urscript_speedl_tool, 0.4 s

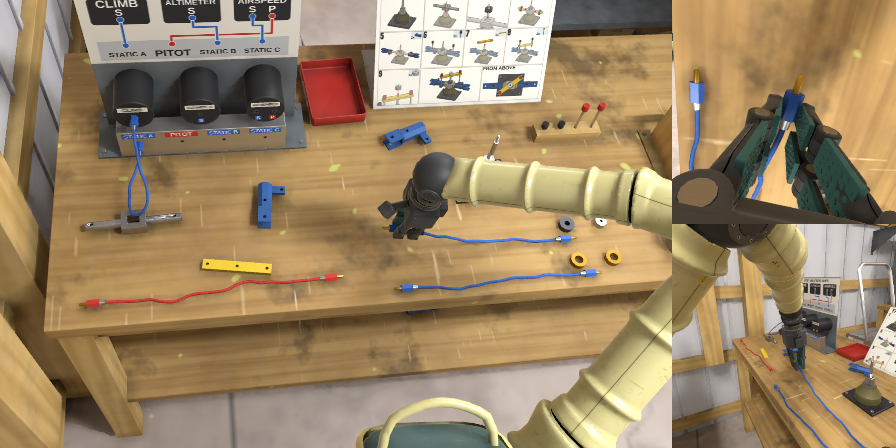R 254 1263 765, -6 99 14, -1 -15 99, 15. Camera 1354, 7 85 52, 100 -9 0

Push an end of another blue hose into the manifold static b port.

speedl(in_tool([0.227, 0.025, -0.013, -0.19, 0.07, 0.29]), a=5)
rq_move(254)
